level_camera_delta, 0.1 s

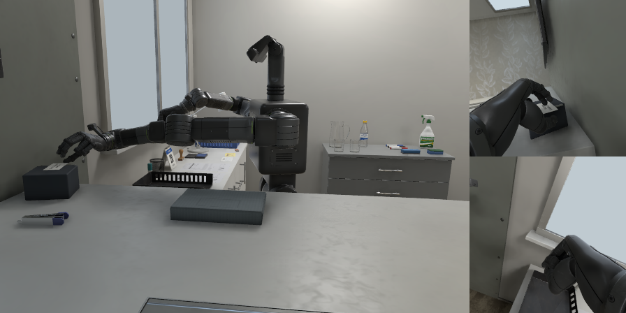R -327 242 1669, -32 91 -25, -94 -28 16, 0, tips 21 44 80, 18 48 125, 6 43 75, -10 40 66, -22 39 59. L -544 254 1166, -57 55 -61, -8 71 70, 30, tips 15 -24 124, 24 -69 125, 6 -69 125, -10 -40 66, -22 -39 59. Camera 346, 0 21 98, 100 0 0

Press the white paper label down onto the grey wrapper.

R500501500t500500500i500500500m500500500r500500500l500500500 L498508480500500500501t500500500i500501500m500500500r500500500l500500500
